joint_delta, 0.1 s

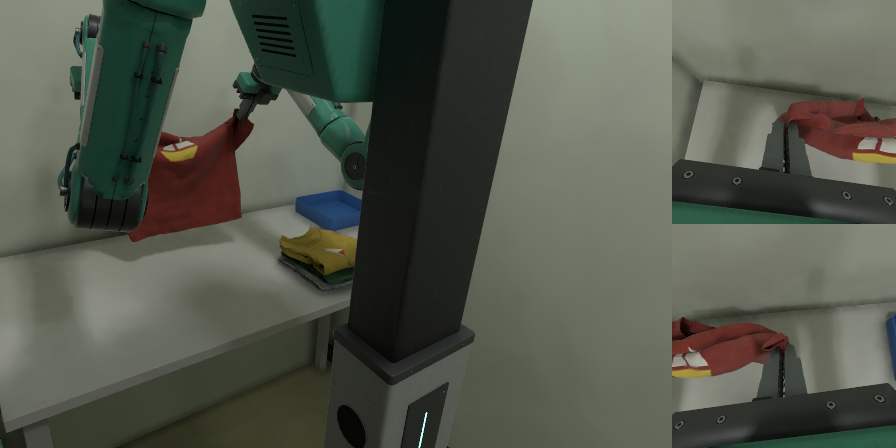R joints 16 -7 -9 108 -2 -90 3, 633 -132 371, 56 13 -82, 12 -99 -7, 3. L joints 18 10 -12 111 6 -91 13, 631 215 379, 59 -2 -81, -4 -100 0, 3. Torso joints 939. Base. Camera -491 469 603, 70 -60 -38, -62 -78 9

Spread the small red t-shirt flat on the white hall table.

R501496494498493500504497 L498504506500506503497497 B500498500
